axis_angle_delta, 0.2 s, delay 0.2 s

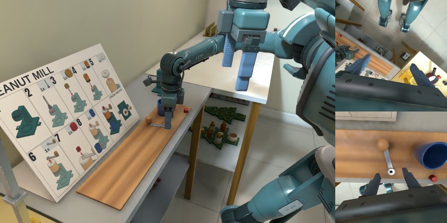R 429 -280 38, 0 0 -100, -15 -99 1, 61. L 318 -3 340, 0 0 -100, -1 100 0, 110. Base. Camera 460 464 523, -3 -86 -52, -100 0 5

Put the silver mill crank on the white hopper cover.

right position: 0.0 0.0 -1.7; rotation: -0.12 -0.93 -0.35 0.1; gripper: 3.9
left position: 0.0 0.0 0.0
base: 0.0 0.0 0.0
